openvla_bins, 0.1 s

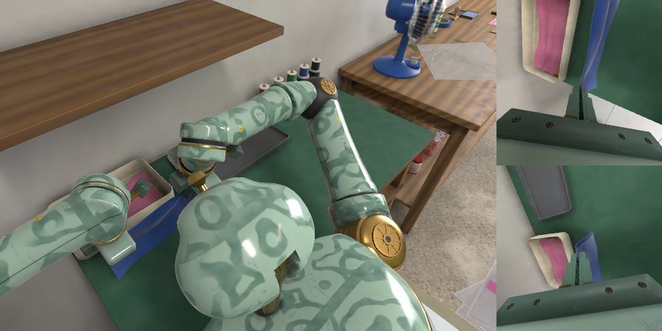R -133 55 707, -28 45 85, 64 75 -18, 3. L -263 150 614, -29 44 85, 63 75 -18, 3. Base. Camera 1480, 0 -72 -69

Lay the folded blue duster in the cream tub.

128 128 128 128 128 128 11 128 128 128 128 128 128 13 128 132 128
